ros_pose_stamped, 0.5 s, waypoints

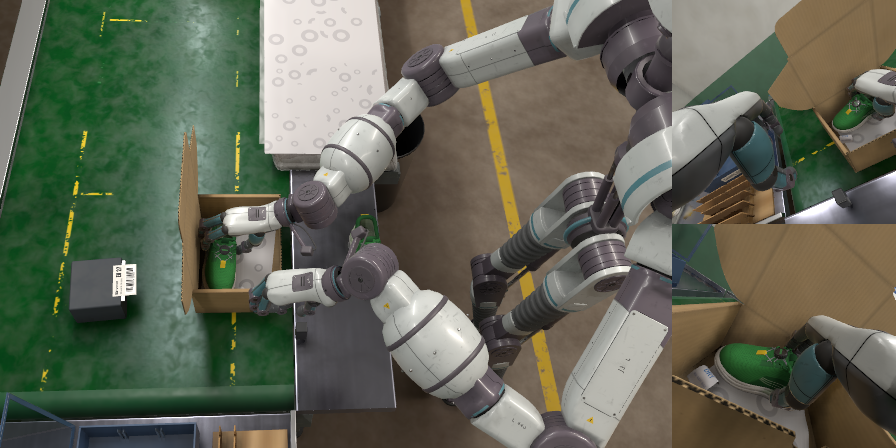R 794 -14 62, 48 0 -88, 88 0 48, 62, tips 21 16 153, 30 98 155, 6 98 154. L 667 220 223, 18 1 -98, -98 0 -18, 44, tips 19 -14 150, 21 -102 151, 9 -54 93. Base. Camera 692 777 1480, -10 -51 -85, -100 5 8
right_pose: {position: {x: 0.7940, y: -0.0144, z: 0.0624}, orientation: {x: 0.685, y: 0.686, z: 0.173, w: 0.174}}
right_gripper: {position: 0.0620}
right_thumb: {thumb_x: 0.0213, thumb_y: 0.0156, thumb_z: 0.1533}
right_index: {index_x: 0.0301, index_y: 0.0977, index_z: 0.1548}
right_middle: {middle_x: 0.0057, middle_y: 0.0982, middle_z: 0.1541}
left_pose: {position: {x: 0.6674, y: 0.2197, z: 0.2233}, orientation: {x: -0.704, y: 0.704, z: -0.060, w: 0.067}}
left_gripper: {position: 0.0441}
left_thumb: {thumb_x: 0.0193, thumb_y: -0.0139, thumb_z: 0.1498}
left_index: {index_x: 0.0215, index_y: -0.1024, index_z: 0.1515}
left_middle: {middle_x: 0.0088, middle_y: -0.0545, middle_z: 0.0929}
base: {forward: 0.0000, left: 0.0000, turn_left: 0.000}

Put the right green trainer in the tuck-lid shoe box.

right_pose: {position: {x: 0.7871, y: -0.0138, z: 0.0989}, orientation: {x: 0.685, y: 0.686, z: 0.173, w: 0.174}}
right_gripper: {position: 0.0707}
right_thumb: {thumb_x: 0.0212, thumb_y: 0.0128, thumb_z: 0.1533}
right_index: {index_x: 0.0301, index_y: 0.1050, index_z: 0.1548}
right_middle: {middle_x: 0.0057, middle_y: 0.1020, middle_z: 0.1541}
left_pose: {position: {x: 0.6673, y: 0.2197, z: 0.2233}, orientation: {x: -0.704, y: 0.704, z: -0.060, w: 0.067}}
left_gripper: {position: 0.0438}
left_thumb: {thumb_x: 0.0199, thumb_y: -0.0139, thumb_z: 0.1498}
left_index: {index_x: 0.0216, index_y: -0.1024, index_z: 0.1512}
left_middle: {middle_x: 0.0088, middle_y: -0.0547, middle_z: 0.0921}
base: {forward: -0.0001, left: 0.0000, turn_left: 0.000}
